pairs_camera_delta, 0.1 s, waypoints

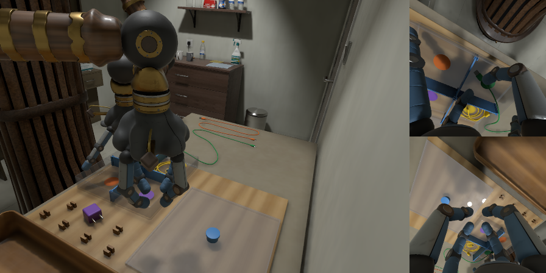R -100 111 477, -7 89 46, -81 -32 50, 35, tips 0 -28 179, 27 0 179, 0 27 179, -27 0 179. L -250 60 801, -6 89 45, -74 -34 57, 33, tips 0 27 162, 146 0 158, 0 -26 163, -146 0 158. Base. Camera 483, 7 -89 -45

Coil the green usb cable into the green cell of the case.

R: position x=+1 y=-1 z=+0 rotation rx=-0.5 ry=+0.3 rz=+0.3 grip=+1 thumb thumb_x=+0 thumb_y=+0 thumb_z=+0 index index_x=+0 index_y=+0 index_z=+1 middle middle_x=+0 middle_y=+0 middle_z=+0 ring ring_x=+0 ring_y=+0 ring_z=+0 | L: position x=+0 y=-1 z=+0 rotation rx=-0.2 ry=+0.3 rz=+0.1 grip=-1 thumb thumb_x=+0 thumb_y=-1 thumb_z=+0 index index_x=+0 index_y=+0 index_z=+1 middle middle_x=+0 middle_y=+0 middle_z=+0 ring ring_x=+0 ring_y=+0 ring_z=+0 | base forward=+0 left=+0 turn_left=+0.0
